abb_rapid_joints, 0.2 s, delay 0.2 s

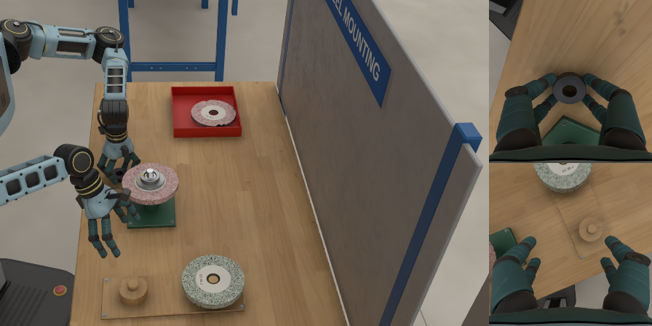R joints 107 55 -108 114 -106 72 -23, 531 -213 147, 43 -4 -90, -8 -100 0, 98, tips 19 -57 131, 19 57 131, -19 57 131, -19 -57 131. L joints 70 44 -87 115 -108 86 123, 401 128 15, 0 0 -100, 62 78 0, 36, tips 18 25 132, 19 -27 131, -19 -27 131, -19 26 131. Torso joints 707. Base. Camera 917 -1114 1199, -9 76 -65, 98 19 8
T_ROB_R: MoveAbsJ [107.3,54.5,-107.7,113.8,-106.1,71.7,-22.8], vmax, fine, tool0;
T_ROB_R: g_MoveTo 98.3;
T_ROB_R: Set_thumb [18.6,-57.0,131.0];
T_ROB_R: Set_index [18.6,57.5,130.8];
T_ROB_R: Set_middle [-18.6,57.1,130.6];
T_ROB_R: Set_ring [-18.6,-57.2,130.8];
T_ROB_L: MoveAbsJ [70.3,44.2,-86.9,115.4,-107.6,86.3,122.8], vmax, fine, tool0;
T_ROB_L: g_MoveTo 36.3;
T_ROB_L: Set_thumb [18.5,25.3,131.7];
T_ROB_L: Set_index [18.6,-27.2,131.3];
T_ROB_L: Set_middle [-18.6,-27.3,131.4];
T_ROB_L: Set_ring [-18.6,26.0,131.4];
Set_torso [707.2];
Set_base [0.0,0.0,0.0];

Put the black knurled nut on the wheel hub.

T_ROB_R: g_MoveTo 98.0;
T_ROB_R: Set_ring [-18.6,-57.5,130.7];
T_ROB_L: MoveAbsJ [70.5,44.4,-86.7,115.6,-107.4,86.5,122.9], vmax, fine, tool0;
T_ROB_L: g_MoveTo 15.6;
T_ROB_L: Set_thumb [18.5,9.1,126.1];
T_ROB_L: Set_index [18.6,-6.8,124.7];
T_ROB_L: Set_middle [-18.6,-7.3,124.9];
T_ROB_L: Set_ring [-18.6,6.4,124.6];
Set_base [0.0,-0.2,0.0];
